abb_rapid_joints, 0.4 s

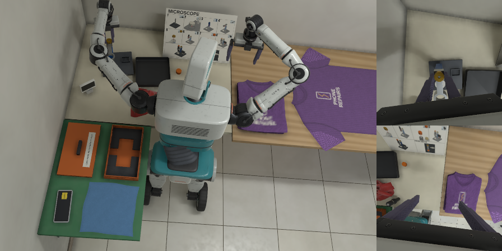R joints 152 43 -122 102 -46 98 -131, 376 -227 362, 0 0 -100, 0 -100 0, 128. L joints 103 51 -103 49 -82 93 -163, 556 497 161, 0 0 -100, 33 -94 0, 31. Torso joints 338. Base. Camera -817 94 1789, 48 -5 -88, 8 -99 10
T_ROB_R: MoveAbsJ [152.0,43.0,-121.8,101.5,-46.2,97.5,-131.2], vmax, fine, tool0;
T_ROB_R: g_MoveTo 128.0;
T_ROB_L: MoveAbsJ [102.5,50.6,-103.3,49.5,-81.5,92.6,-162.7], vmax, fine, tool0;
T_ROB_L: g_MoveTo 30.9;
Set_torso [337.8];
Set_base [0.0,0.0,0.0];

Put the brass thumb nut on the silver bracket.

T_ROB_L: MoveAbsJ [102.5,50.7,-103.3,49.7,-81.5,92.5,-162.5], vmax, fine, tool0;
T_ROB_L: g_MoveTo 41.9;
Set_base [-0.1,-0.1,0.0];
